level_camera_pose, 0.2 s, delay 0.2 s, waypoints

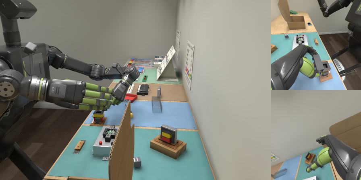R -123 216 602, 52 41 75, 85 -11 -52, 96, tips 15 -12 123, 21 106 124, 4 106 125, -13 107 122, -28 104 102. L -156 437 1038, -63 77 6, 6 -4 100, 59, tips 14 -8 124, 23 -82 125, 7 -83 125, -11 -43 56, -22 -42 51. Base. Camera 551, 0 33 94, 100 0 0
R469554400552541575585489448096t500500500i500500500m500500500r500500500l500500500 L461609509437577506506496600059t500500500i500500500m500500500r500500500l500500500 B500500500

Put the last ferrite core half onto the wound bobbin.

R469554401552541575585489448096 L453612511430571507508499600045t503470496i499515498m500515497
